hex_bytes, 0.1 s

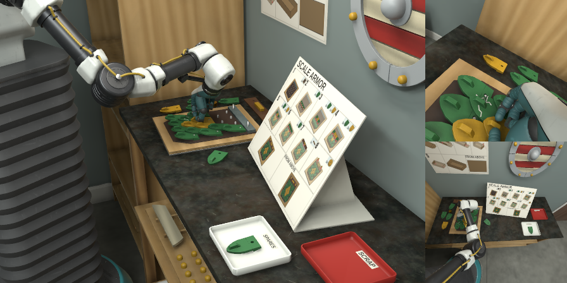R -80 720 1613, -17 98 -5, -28 0 96, 3, tips 18 34 106, 19 60 107, 6 44 74, -10 40 66, -22 39 60. Base. Camera 748, -2 44 90, 100 4 0

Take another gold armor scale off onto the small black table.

800800800800800800FFF800800800800800800800800800800800800800800800800800800
